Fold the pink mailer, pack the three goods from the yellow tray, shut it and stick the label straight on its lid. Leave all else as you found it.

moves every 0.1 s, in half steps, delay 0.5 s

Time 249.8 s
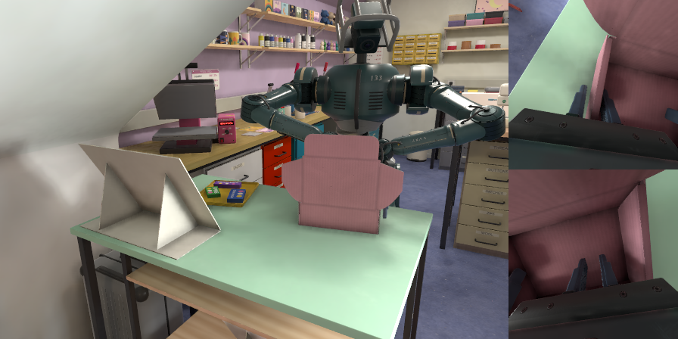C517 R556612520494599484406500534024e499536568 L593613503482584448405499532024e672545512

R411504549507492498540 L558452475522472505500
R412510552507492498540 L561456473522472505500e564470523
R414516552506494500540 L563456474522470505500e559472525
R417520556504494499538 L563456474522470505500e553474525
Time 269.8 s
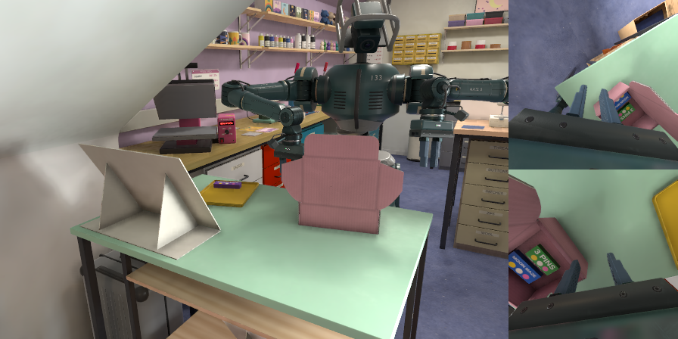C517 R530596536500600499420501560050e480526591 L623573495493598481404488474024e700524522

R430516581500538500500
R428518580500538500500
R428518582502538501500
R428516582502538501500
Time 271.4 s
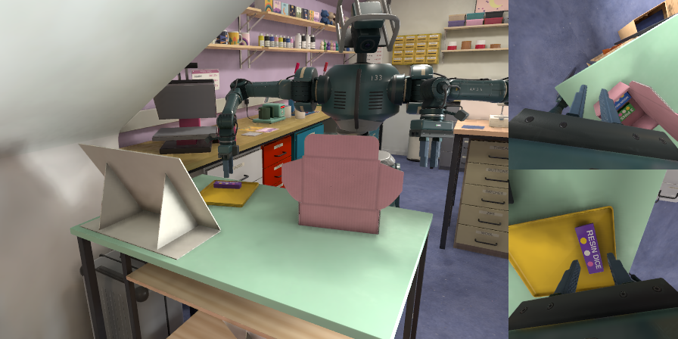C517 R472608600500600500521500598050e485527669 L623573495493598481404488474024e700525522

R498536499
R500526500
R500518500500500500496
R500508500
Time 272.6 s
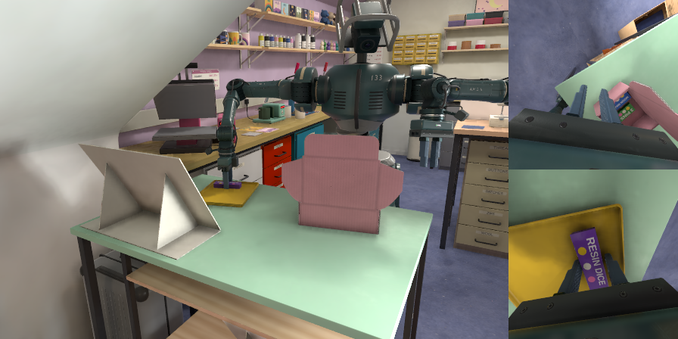C517 R471620599500600500522500598042e481527663 L623573495493598481404488474024e700525522

hold
hold
R500500500500500500506
R500494500
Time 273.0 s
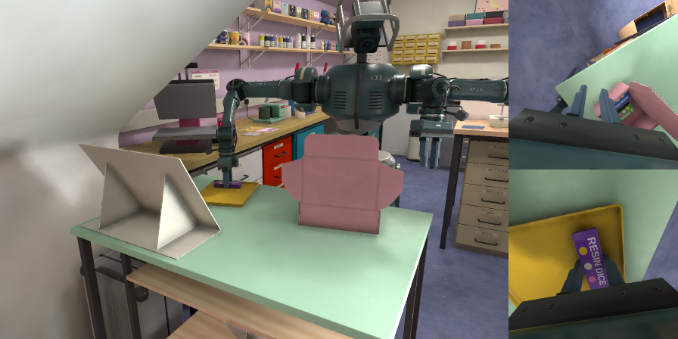C517 R471620599500600500522500598036e481527663 L623573495493598481404488474024e700525522

R501484498
R503460499
R506438494500498500500
R526436471500488500500
R549446444500476500500
R563466428502464501500
R567480421502458501500
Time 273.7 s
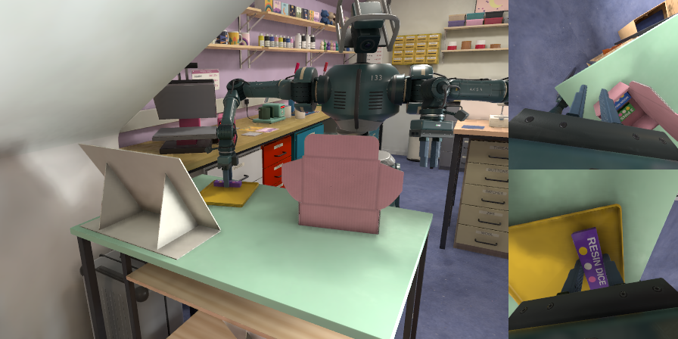C517 R471618599500600500522500598035e482527664 L623573495493598481404488474024e700525522

R570486419500456500500
R570486419498456499500
R570486417500456500500e473500399
R570486417500456500500e481494389
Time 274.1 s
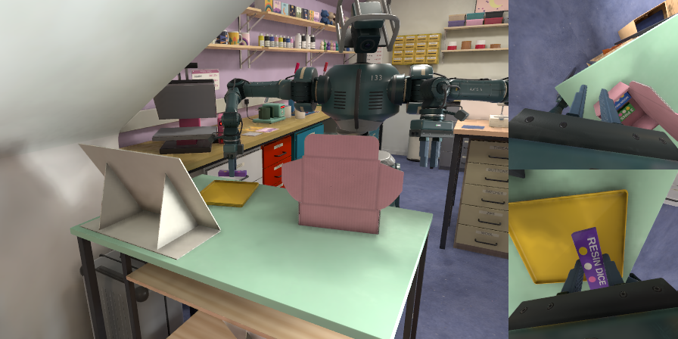C517 R479605591500600500509500600035e482527664 L623573495493598481404488474024e700525522

R570486417500456500500e490492388 Le499498502
R570486419500456500500e498494388
R568486419500456500500e506494389
R570486419500456500500e516494390
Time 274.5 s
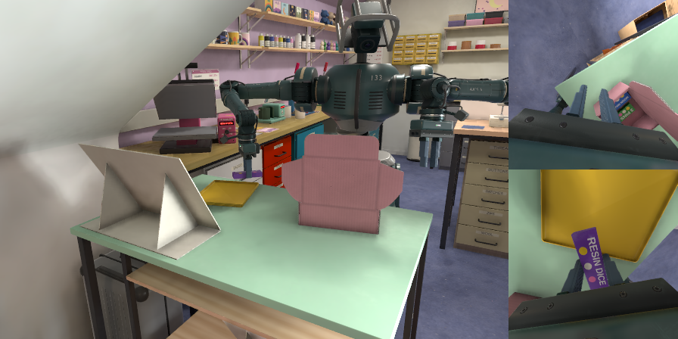C517 R494602573500600500476500597035e474528645 L623573495493598480404488474024e700525521

R572486420498456499500e525494395
R573488422498456499500e535494396
R578494426500456500500
R583500432500456500500
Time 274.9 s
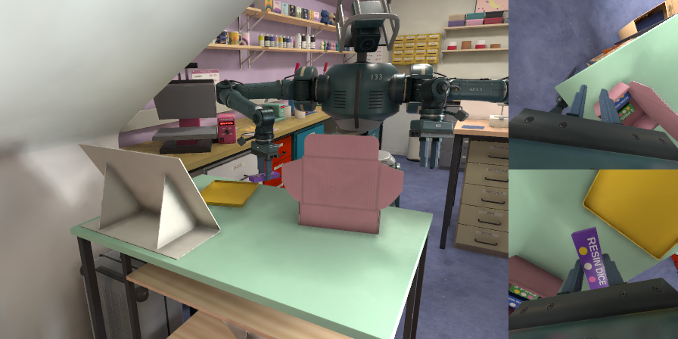C517 R510599555500600500445499583035e472527620 L623573495493598481404488474024e700525522

R588504436498458499500
R586504441498464499500
R571504453500478500500
R550504468500492500500
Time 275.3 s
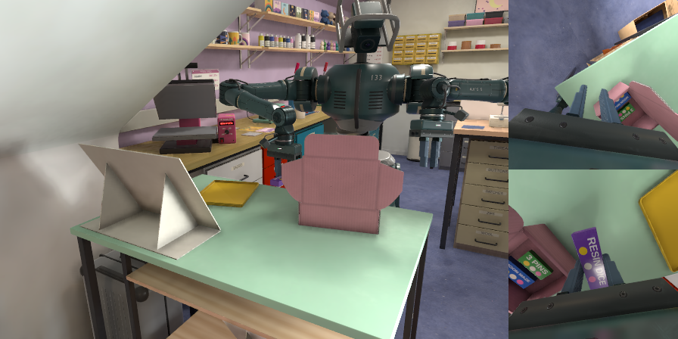C517 R526597537500600500420499560035e478525596 L623573495493598481404488474024e700525521

R524502483
hold
hold
hold
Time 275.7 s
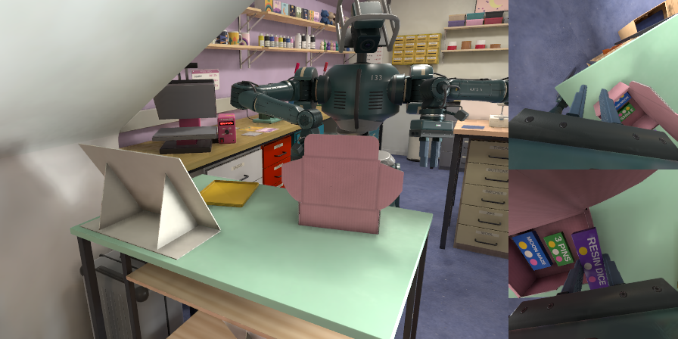C517 R545597524500600500406500535035e490526576 L623573495493598481404488474024e700525521

R500500500
hold
R500510500500500500490
R499530497
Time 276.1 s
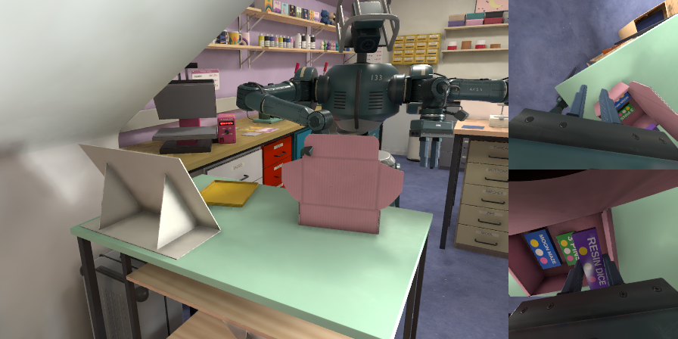C517 R549598521500600500406500533035e495527570 L623573495493598481404488474024e700525521

R499550497
R499564497
R501568498
R500570500e510528495
R500558500
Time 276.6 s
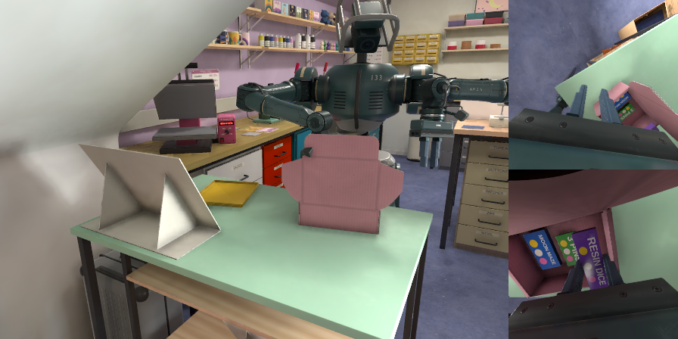C517 R549599521500600500406500533034e495528570 L623573495493598481404488474024e700525522

R500538500
R500518500498500499510
R500506500500500500509
hold
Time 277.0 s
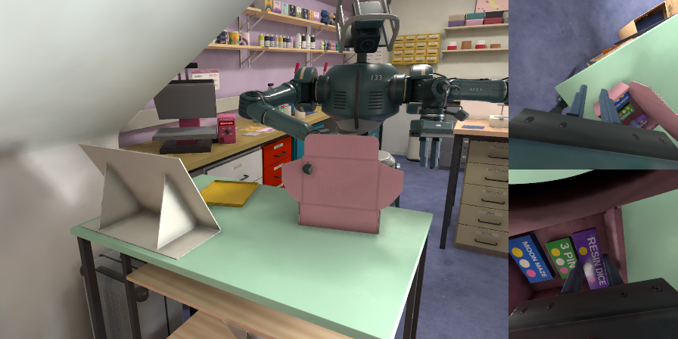C517 R549612520500600500406500533034e497535569 L623573495493598481404488474024e700525522

R500500500500500500500
R500488500
R500466500
R500444500
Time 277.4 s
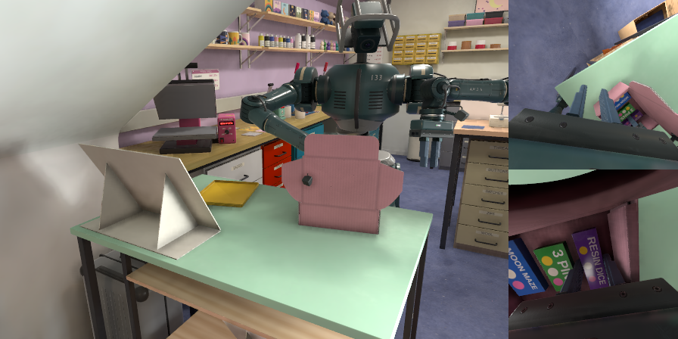C517 R549621520500600500406500533037e498538569 L623573495493598481404488474024e700525522

R500428500
R497418501498502499500
R492416504496506499500
R480422504491514495500
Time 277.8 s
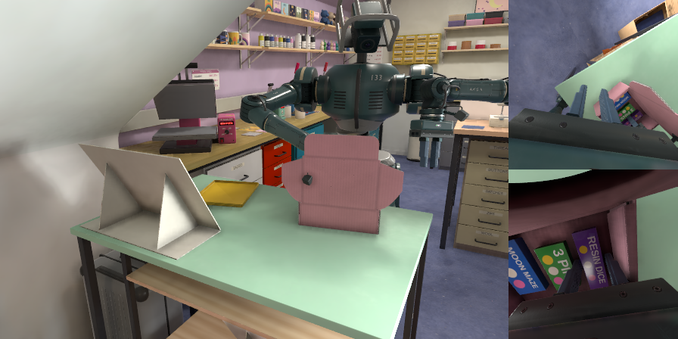C517 R549619520500600500406500533043e498538569 L623573495493598481404488474024e700525522

R463430505486522491500
R449440509482528490500
R438448510480528490500
R432454510480528490540 L491488501
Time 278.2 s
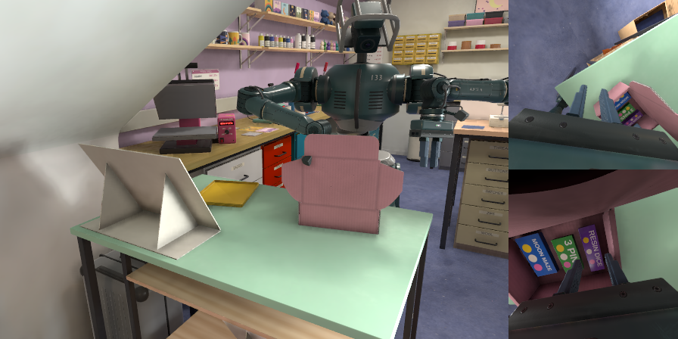C517 R549603520500600499406501534043e496531570 L623573495493598481404488474024e700525522

R430454509480528491540 L475468505501504498500
R432456510480528490540 L458446508501508498500
R432456510480528490540 L443428509503508499500e446464472
R431456507480528491535 L436418509503508499500e433454472
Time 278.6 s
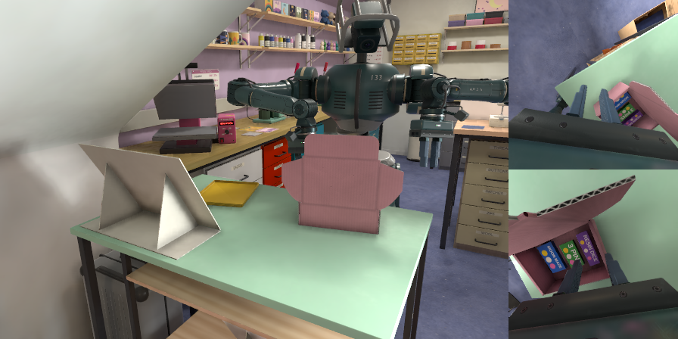C517 R540588522505599487414511549043e487524581 L623573495493598481404488474024e700525522

R429454505480530490500 L434414510503508497500e428454475
R439464487482530490500 L429422507503508497506e421456479
R455476456480528490500e498496514 L418436499501508498500
R471492432480528491500 L407458487501510498500
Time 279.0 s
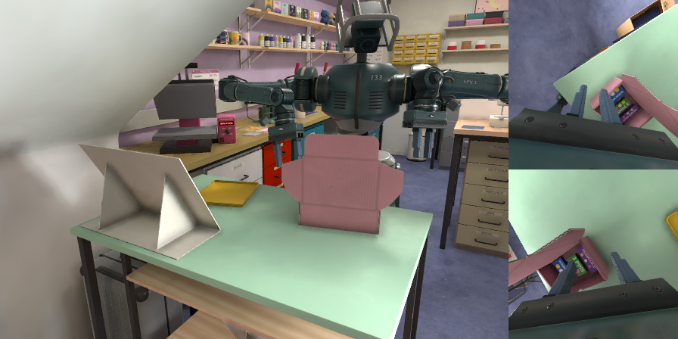C517 R526579524508596472426524562065e477522599 L618566496494598481403489477024e695522519

R489506421480528491500 L400482479503510499500
R501514416480528490500 L397500474503508499500
R506516416480528490500 L396506471501508498500
R505514426480528491500 L408506473501508498500
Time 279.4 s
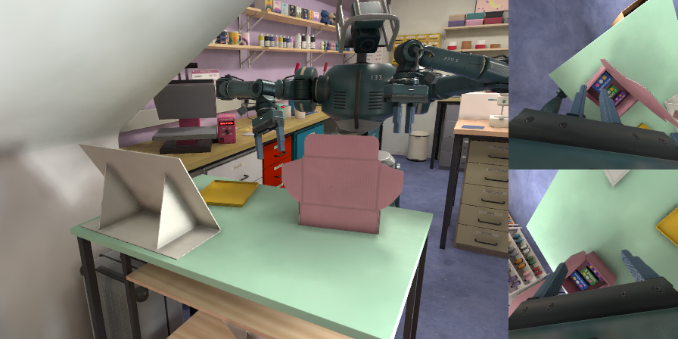C517 R511569522506589455446541573100e473522614 L601547498494599484402492483024e679512513

R506510443480528491500 L429506478501508498500
R505506464483522493500 L456506486500508500500
R505502485491510495500
R501500498 L499500497
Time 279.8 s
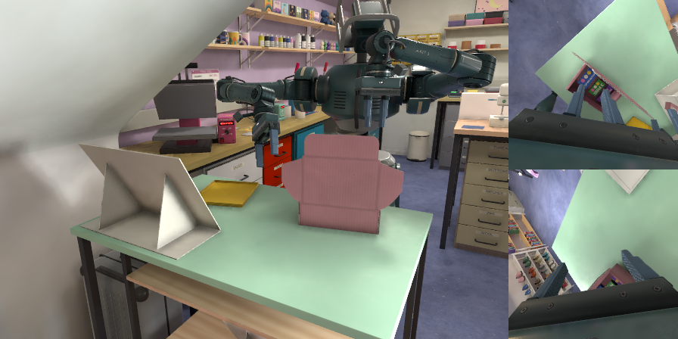C517 R508571505502581441465556575100e474523607 L579543494495599486401494490030e657508511

hold
hold
hold
L500502500
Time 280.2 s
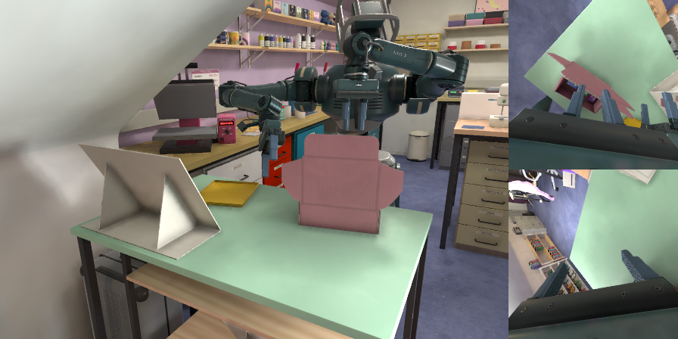C517 R509573494495573432482567572100e477527598 L565544490496599487400495496030e640508513

hold
R499502502499502502500
hold
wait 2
L501512504
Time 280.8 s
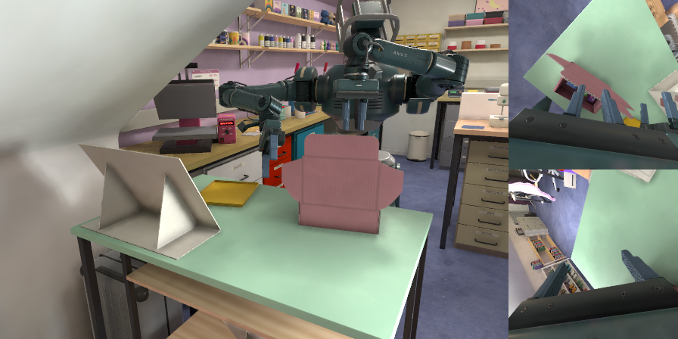C517 R509573494495572431483567572100e477528598 L566544490495599487400495496030e640508513

L500524513
L504526520
L509520530e520502496
L517516545
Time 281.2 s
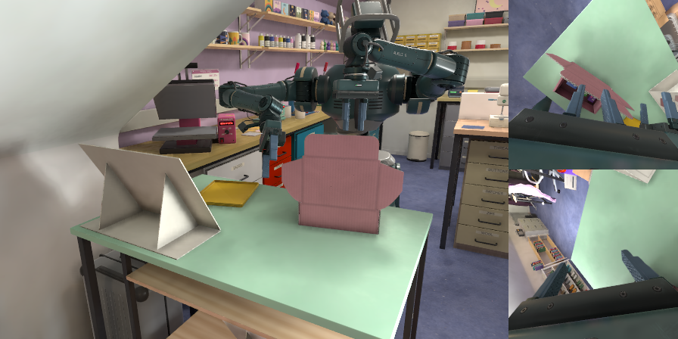C517 R509573495494572431483567572100e477528598 L566544490495599487400495496030e640508513

L522524557
L521540559
L520556557
L516574541
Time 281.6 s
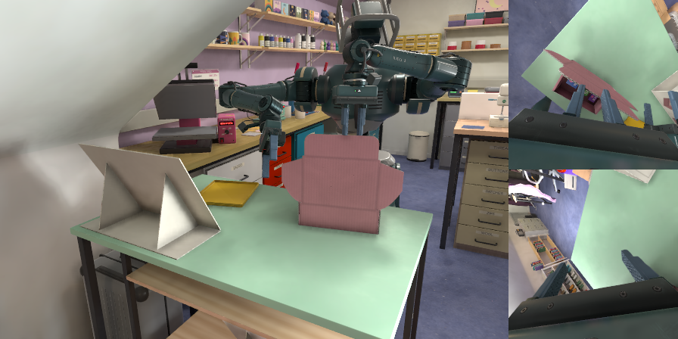C517 R509573495494572431483567572100e477528598 L566548493495599487400495496030e641510512

L509582524
L505574510
L500568500
L495560488e499526497
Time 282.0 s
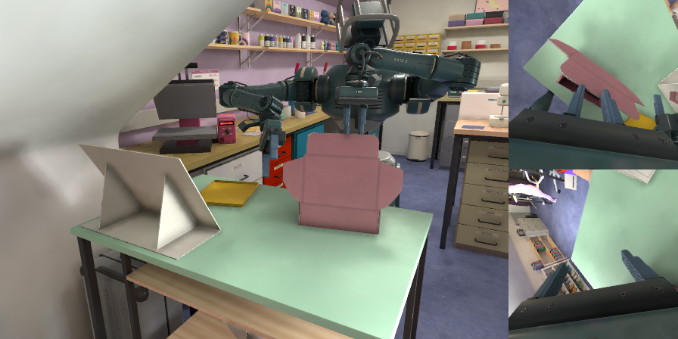C517 R509572495494572431483567572100e477528598 L571550506495599486400494496030e647510511

L494552479e496520499
L493540477e494514500
Re501496498 L493530477
L495518484
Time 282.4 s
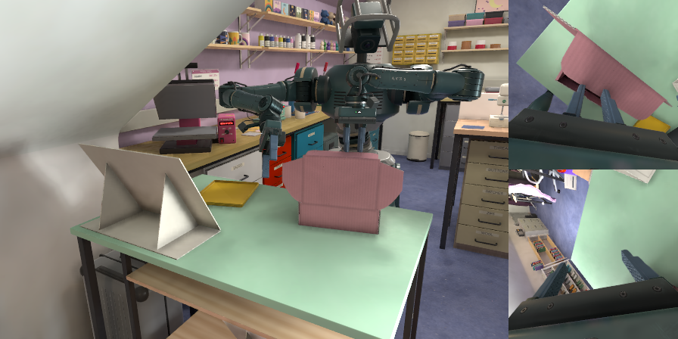C517 R509573495494572431483567572100e477528598 L572564511495599487400495496030e650518509

L498506493
L506480514
L511450531
L507424523
